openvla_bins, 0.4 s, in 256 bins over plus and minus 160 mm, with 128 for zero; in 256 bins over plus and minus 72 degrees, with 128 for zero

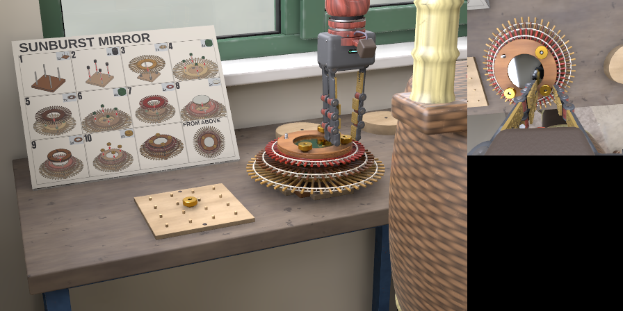R 202 -46 1204, 3 94 34, 95 -13 27, 33. Camera 474, -3 -94 -33

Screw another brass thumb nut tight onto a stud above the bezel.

128 128 128 125 49 100 65
